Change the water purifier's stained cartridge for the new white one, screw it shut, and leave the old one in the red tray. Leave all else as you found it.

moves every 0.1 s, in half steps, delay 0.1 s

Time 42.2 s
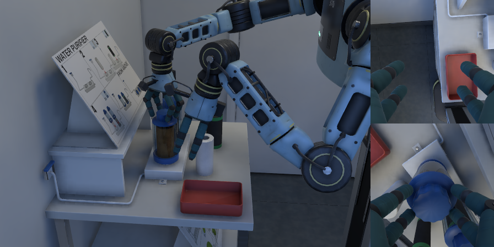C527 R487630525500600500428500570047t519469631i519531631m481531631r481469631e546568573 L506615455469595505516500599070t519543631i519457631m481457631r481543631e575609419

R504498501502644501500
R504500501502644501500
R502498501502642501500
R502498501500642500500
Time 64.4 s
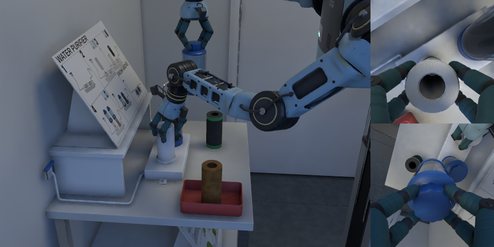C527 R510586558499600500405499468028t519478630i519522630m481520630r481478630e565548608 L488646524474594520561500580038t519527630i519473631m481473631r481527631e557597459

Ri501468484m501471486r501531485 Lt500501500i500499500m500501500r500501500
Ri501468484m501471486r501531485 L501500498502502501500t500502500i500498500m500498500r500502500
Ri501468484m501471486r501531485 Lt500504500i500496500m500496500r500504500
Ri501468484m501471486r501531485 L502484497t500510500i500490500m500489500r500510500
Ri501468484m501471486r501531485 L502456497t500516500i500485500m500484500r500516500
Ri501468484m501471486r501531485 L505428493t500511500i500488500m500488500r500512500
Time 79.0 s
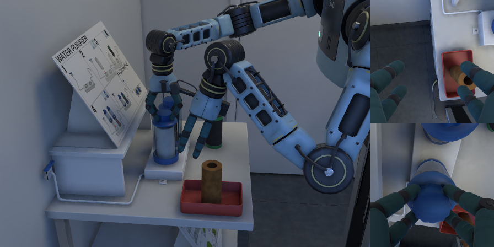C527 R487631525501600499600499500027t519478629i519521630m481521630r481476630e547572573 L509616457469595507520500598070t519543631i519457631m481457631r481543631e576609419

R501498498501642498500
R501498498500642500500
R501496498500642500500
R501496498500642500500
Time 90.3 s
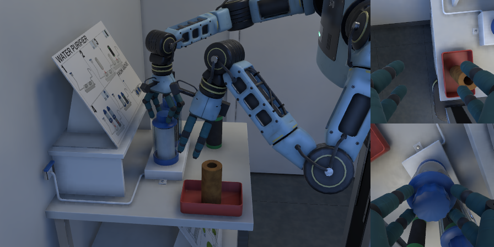C527 R487631525500600501417499555045t518469631i519531630m481531631r481469631e546566573 L509616457469595507520499598070t519543631i519457631m481457631r481543631e576609419

Rt500510500i500489500m500488500r500511500
R502498501500504500500t500504498i500494499m500493498r500507498
Rt500512495i500482493m500479492r500520492
R502500501500512500500t500520491i500470486m500468485r500531485
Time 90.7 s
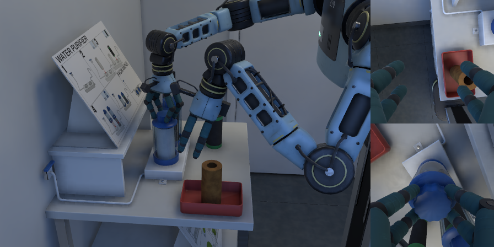C527 R487631525500600501418500557030t519477631i519523631m481525631r481476631e546566573 L509616457469595507520499598070t519543631i519457631m481457631r481543631e576609419

R502500501500548500500t500518492i500474488m500471487r500528487
R503498502500588500500t500514495i500479492m500476491r500524491
R503498502499620502500r500523490
R503498502499634502500t499516494i500476490m500473488r500527488
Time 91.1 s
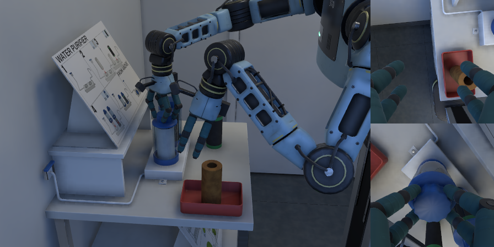C527 R487631525500600501440500580027t519478630i519521630m481523631r481477631e546566573 L509616457469595507520499598070t519543631i519457631m481457631r481543631e576609419

R503498502499640502500t499518493i500473487m500470486r500530486
R503498502498642499500t499519493i500471487m500468485r500531485
R503498502498642499500
R504498501500642500500
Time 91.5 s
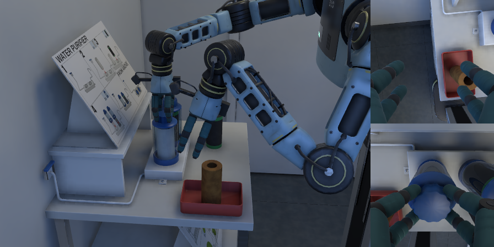C527 R487631525501600500518500598026t519479630i519521630m481523631r481477631e546568573 L509616457469595507520499598070t519543631i519457631m481457631r481543631e576609419

R506498502500642500500m500469485
R504498501500644500500
R504498501500644500500
R506498499500644500500e505518493
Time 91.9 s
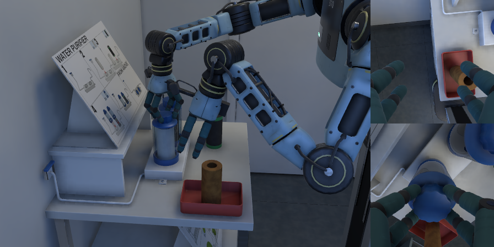C527 R487631525501600499586500552026t519479630i519521630m481523630r481477631e547570573 L509616457469595507520500598070t519543631i519457631m481457631r481543631e576609419

R506498499500642500500
R506498499500642500500
R504498498500642500500
R504498498501640498500
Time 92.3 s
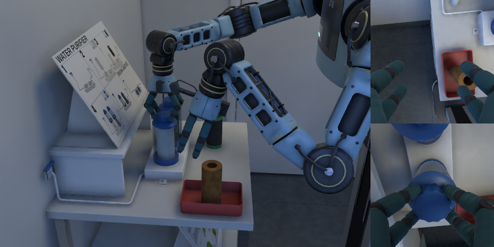C527 R487631525500600499598499481026t519479630i519521630m481523630r481477631e548572573 L509616457469595507520500598070t519543631i519457631m481457631r481543631e576609419

R504498498501626498500
R504498498500606500500
R504498498500588500500
R504498498500574500500
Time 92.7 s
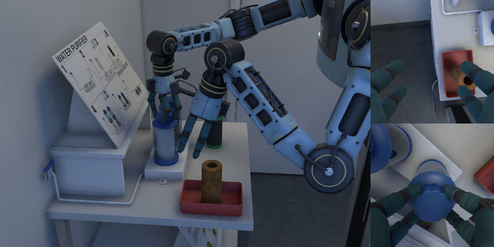C527 R487631525500600499552499415026t519479630i519521630m481523630r481477631e548575572 L509616457469595507520500598070t519543631i519457631m481457631r481543631e576609419

R504498498500560500500
R503498499500548500500
R503498499500536500500
R503498499500528500500
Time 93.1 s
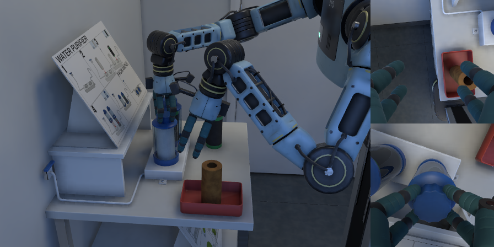C527 R487631525500600499523499403026t519479630i519521630m481523630r481477631e549576572 L509616457469595507520500598070t519543631i519457631m481457631r481543631e576609419

R503498499500524500500
R503498499500522500500
R503498499500520500500
R503498499500520500500
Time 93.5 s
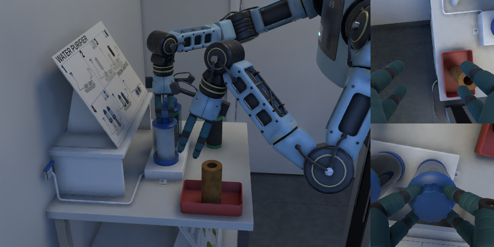C527 R487631525500600499507499400026t519479630i519521630m481523630r481477631e549576571 L509616457469595507520500598070t519543631i519457631m481457631r481543631e576609419

R503498499500516500500
R503498499500514500500
R503498499498510499500
R503498499498510499500
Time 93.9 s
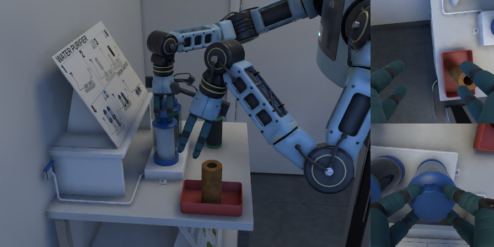C527 R487631525499600499498499400026t519479630i519521630m481523630r481477631e549576571 L509616457469595507520500598070t519543631i519457631m481457631r481543631e576609419

R503498499500508500500
R503498499500508500500t499518493i501473487m501468485r501532485
R503498499500510500500
R503498499500510500500
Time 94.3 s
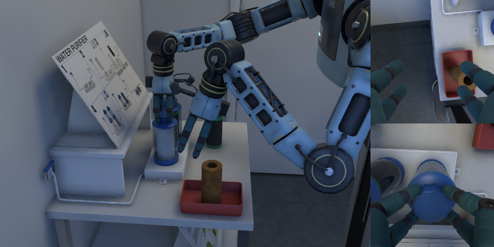C527 R487631525500600499495499400026t519478630i519520630m481523631r481477631e549577571 L509616457469595507520500598070t519543631i519457631m481457631r481543631e576609419

R503498499500498500500
Ri501473487m501468484r501531484
Ri501473487m501468484r501532484
Ri501473487m501468484r501532484
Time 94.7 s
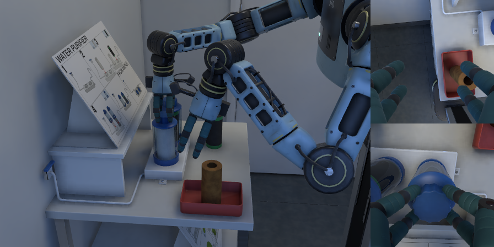C527 R487631525499600499497499400026t519479630i519520630m481523630r481477631e549577571 L509616457469595507520500598070t519543631i519457631m481457631r481543631e576609419

Ri501473487m501468484r501532484
Rt500510497i501484494m501481493r501519493
R503498499500504500500t500501500i500499500m500498500r500502500
Rt500498500i500502500m500502500r500498500
R503498499500504500500t500496500i500504500m500504500r500496500
R502486501t500491500i500511500m500509500r500491500
R502462501t499479500i500523500m500519500r500480500
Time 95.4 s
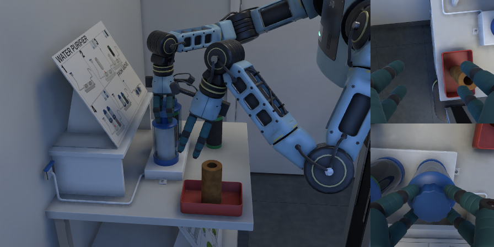C527 R487631525500600499496499400031t519476630i519523630m481526631r481474631e549577571 L509616457469595507520500598070t519543631i519457631m481457631r481543631e576609419

R508436506499502502500i500519501m500516501
R521418515499502504500t499489501i500512501m500511500r500489500
R540414530500500510500t500498501m500504500r500497500
R563424550500500517500i500501500
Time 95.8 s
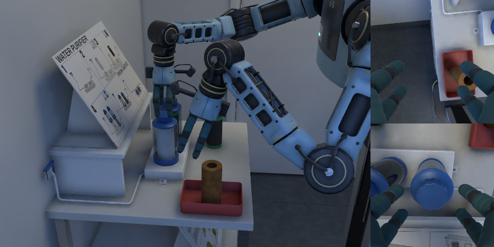C527 R488624525499600499495499400068t518457630i519541631m481541631r481458631e549574574 L509616457469595507520499598070t519543631i519457631m481457631r481543631e576609419

R581438565500500522500
R593448573499500523500
R597450574499500523500
R597452574500500522500
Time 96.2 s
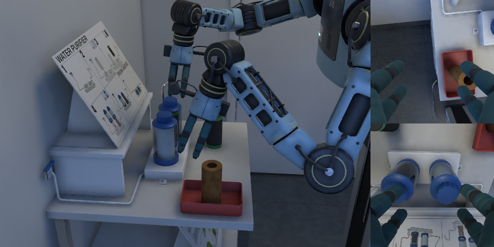C527 R500611535486599498495498400070t519457631i519543631m481543631r481457631e557574591 L509616457469595507520499598070t519543631i519457631m481457631r481543631e576609419

R589456568501500520500
R575464556500500517500
R555474540501500513500
R531486521
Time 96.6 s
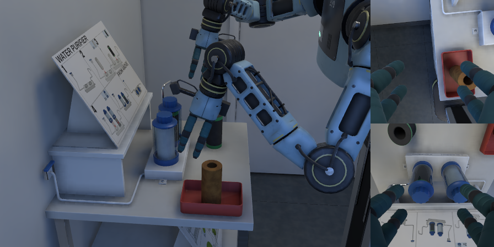C527 R513604545473596498495496400070t519457631i519543631m481543631r481457631e571572608 L509616457469595507520499598070t519543631i519457631m481457631r481543631e576609419

hold
hold
hold
hold
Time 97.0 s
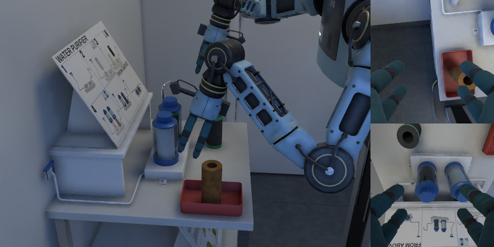C527 R518601549469595498495497400070t519457631i519543631m481543631r481457631e575570611 L509616457469595507520500598070t519543631i519457631m481457631r481543631e576609419

hold
hold
hold
hold
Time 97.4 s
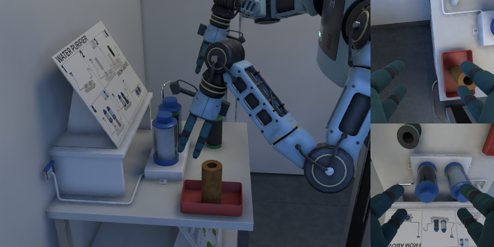C527 R518601549470595498495497400070t519457631i519543631m481543631r481457631e575570611 L509616457469595507520500598070t519543631i519457631m481457631r481543631e576609419

hold
hold
hold
hold
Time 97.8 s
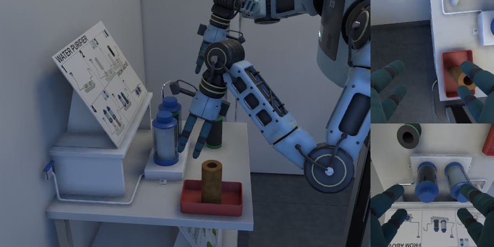C527 R518601549470595498495497400070t519457631i519543631m481543631r481457631e575570611 L509616457469595507520500598070t519543631i519457631m481457631r481543631e576609419

done
